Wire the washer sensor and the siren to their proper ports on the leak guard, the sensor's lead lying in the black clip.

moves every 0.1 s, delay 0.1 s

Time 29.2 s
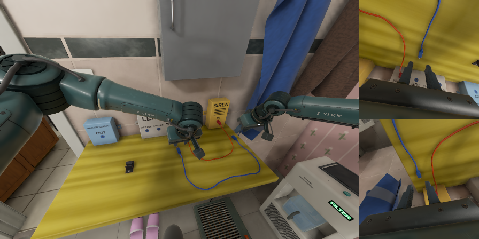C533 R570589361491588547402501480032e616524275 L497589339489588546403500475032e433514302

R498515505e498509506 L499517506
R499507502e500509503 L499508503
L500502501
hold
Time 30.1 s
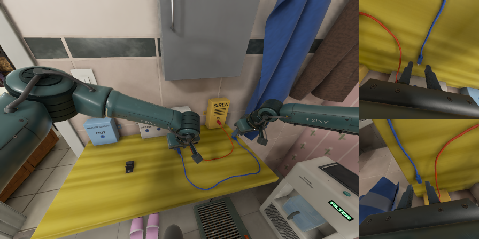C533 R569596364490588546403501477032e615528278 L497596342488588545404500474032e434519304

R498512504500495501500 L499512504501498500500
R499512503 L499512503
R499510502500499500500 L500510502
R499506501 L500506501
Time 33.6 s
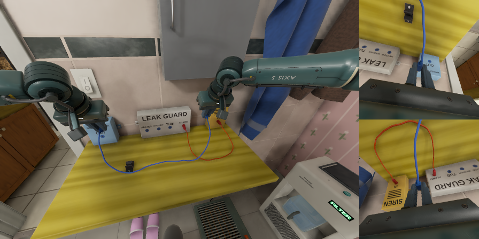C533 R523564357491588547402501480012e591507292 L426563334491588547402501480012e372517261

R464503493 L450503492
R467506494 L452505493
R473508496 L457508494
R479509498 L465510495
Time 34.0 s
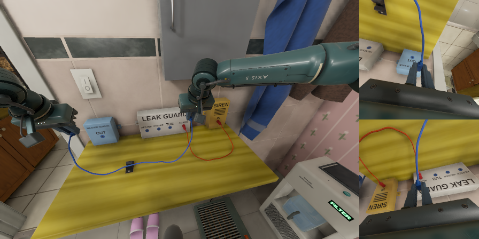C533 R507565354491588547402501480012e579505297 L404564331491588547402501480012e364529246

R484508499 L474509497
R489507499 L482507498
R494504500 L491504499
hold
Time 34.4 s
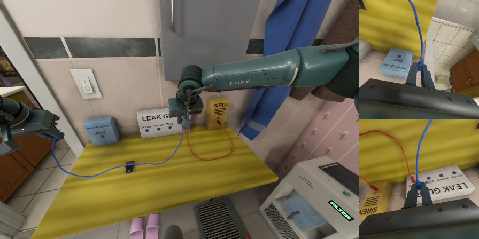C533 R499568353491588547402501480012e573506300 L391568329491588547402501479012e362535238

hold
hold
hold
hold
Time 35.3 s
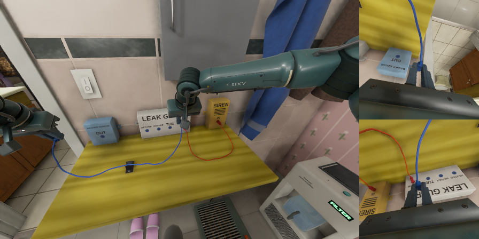C533 R498570355491588547402501480012e572507301 L390570331491588547402501479012e361535239

R496520519 L496520519
R496522518501500500500e488510507 L496522518
R495523517e488511507 L498523517
R490522511 L505521514
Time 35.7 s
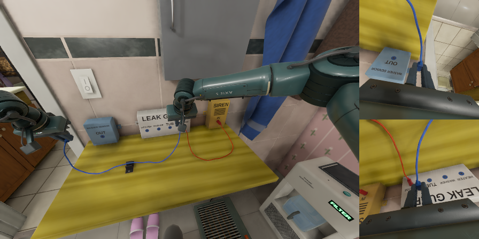C533 R497579363491588547402501480012e567512304 L389580339491588546402501479012e363533244

R486520503 L513519509e504495514
R480512495 L521512504e504492512
R475505490 L527504501
R473502488 L529502501500501500500
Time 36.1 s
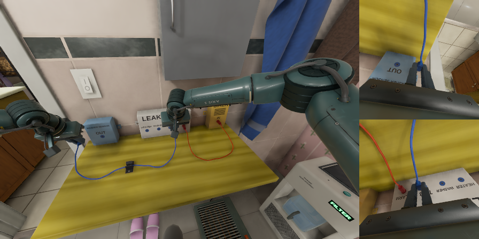C533 R489586364491588547402501480012e560517307 L396586343491588547402501479012e364531251

R474504488 L529504501
R475509491 L527509503
R477512495 L524512505
R483509501 L515509508
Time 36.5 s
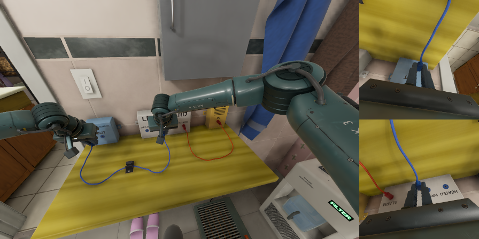C533 R478589359491588547402501480012e551518308 L408589343491588546402501480012e367529258

R491505506 L507505510
R496502505 L502502507
hold
hold
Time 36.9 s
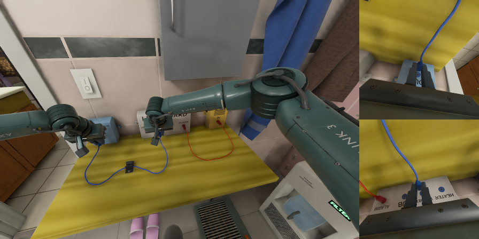C533 R474591361491588547402501480012e545521308 L411591346491588546402501480012e370528263

R500500500
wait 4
R499500504 L497500504
R498501508 L495500507500499500500
R497501508 L496501507
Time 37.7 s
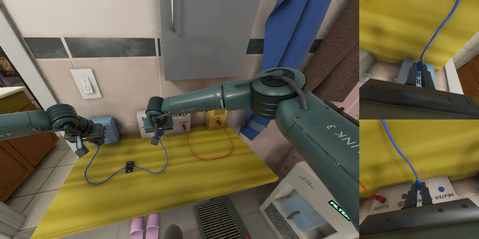C533 R474591362491588548402501480012e545521309 L410591347491588546402501480012e370528263

R498500507 L497500506
R499500506 L498500505
R499500505 L499500504
R500500505 L499500505501500500500
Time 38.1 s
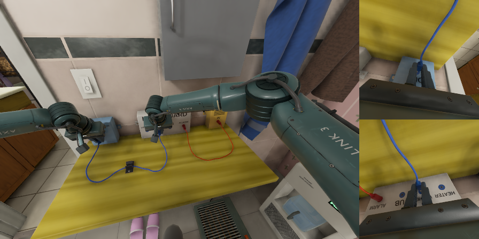C533 R473592365491588547402501480012e543523309 L409591350491588546402501479012e370528265

R501500507501500500500 L498500506
R501500510 L497500508502500501500
R502500513502501500500 L497500511
R503500514503501500500 L496500513502499501500
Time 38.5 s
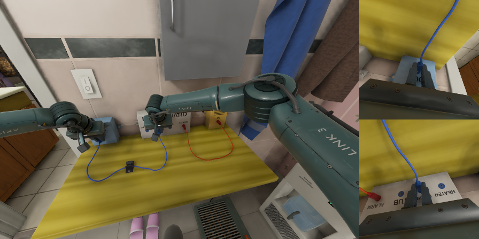C533 R473591367490588547402501479012e543524309 L409591352492588547402501480012e371528266

R503500517 L496499513
R502500520 L495500516503500501500
R502500520 L495500518
R502500521 L495500515
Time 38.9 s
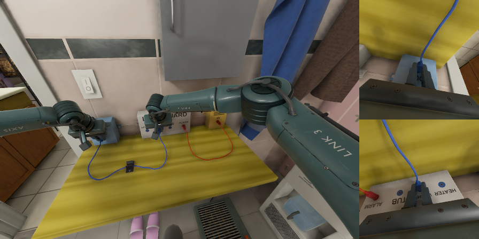C532 R472591369490588547402501479012e541525310 L408592355491588547402501480012e372528269

R502500521504501501500 L496500515
hold
hold
R502500514502500500500 L497500509502500500500e501496500
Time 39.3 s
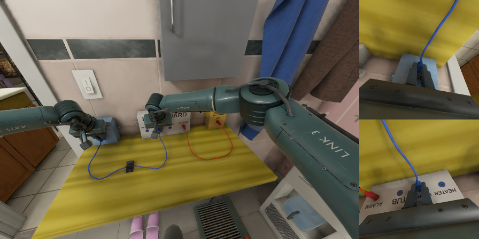C532 R472591370491588546402500479012e541526311 L408592355491588546402501480012e372528270

R501500507501500500500 L498500504500500500500
R501500502501500500500 L499500501
R501500500 L500500499
R501500499
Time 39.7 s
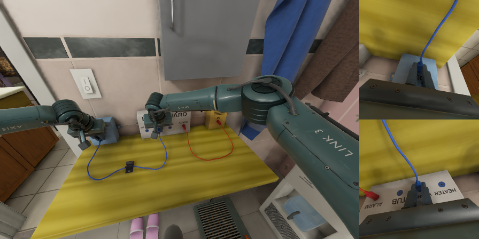C533 R472591368490588546402500479012e542525309 L408591353491588546402501480012e372527267

hold
hold
hold
L500500499
R501500499500501500512 L500500499500500500512
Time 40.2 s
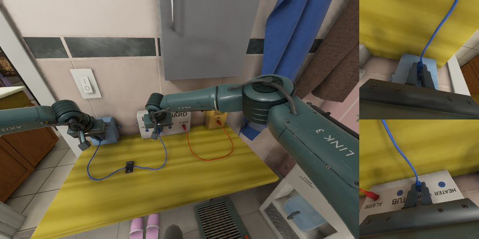C533 R472591368490588547402500479012e542524309 L409591353491588546402501480012e372527267

R501500499500500500500
R500499500 L500500500
R499500501
L500500501
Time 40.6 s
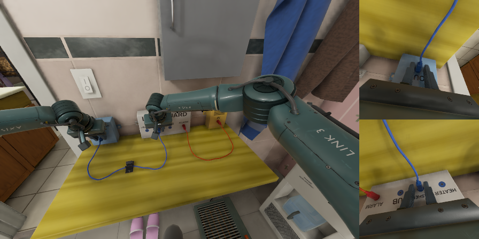C533 R473591368490588547402500479024e543524309 L408591353491588546402501480024e372527267

hold
hold
R501491495500500500540 L501491495500500500540
R503480490500500500540 L502481489500500500540
R505468483500500500540 L503469483500500500540
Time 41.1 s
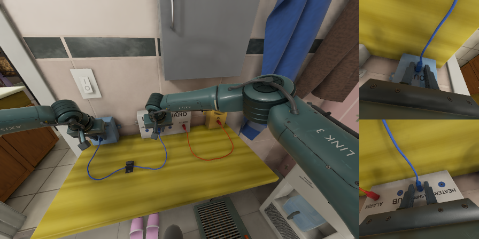C533 R473590367490588547402500479030e543523309 L409590352491588546402501480030e372526266

R508462478e515470492 L503462478
R511459476 L501458473
R513460475500501500500 L499459471
R513465477 L498465474500499500500
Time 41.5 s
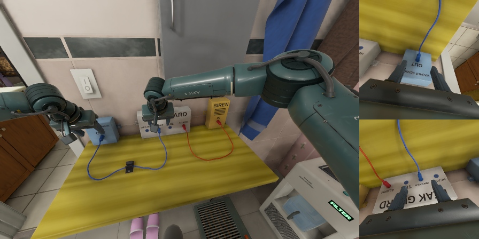C533 R476574358490588547402500479066e550512306 L409574343491588547402501480066e368524258

R512471481 L497471478
R509478486 L497478483
R507485490 L498484488
R504492495 L499493494
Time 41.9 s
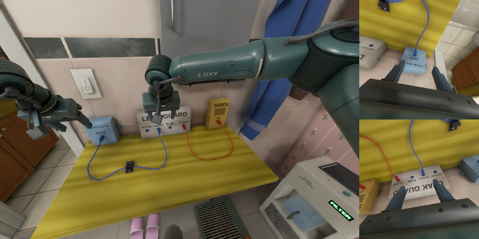C533 R481561350490588547402500480070e557503301 L408561333491588547402500479070e365524250

L500498498
R499500500500500499500 L500500500
hold
R500500500
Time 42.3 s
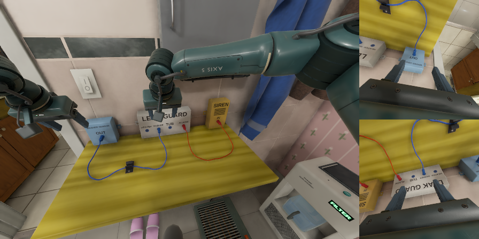C533 R482559348491588547402501480070e558502301 L408559331490588547402500479070e365524249

hold
hold
hold
hold
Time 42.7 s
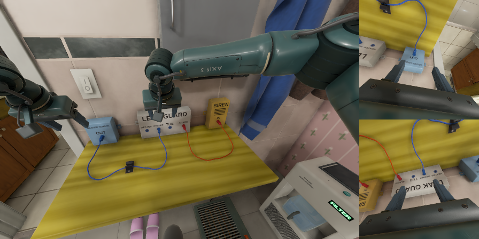C533 R482559348491588547402501480070e558502301 L408559331490588547402500479070e365524249

hold
hold
hold
hold
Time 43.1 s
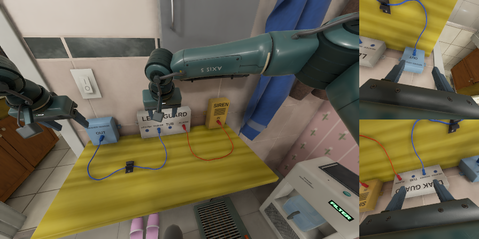C533 R482559348491588547402501480070e558502301 L408559331490588547402500479070e365524249

done
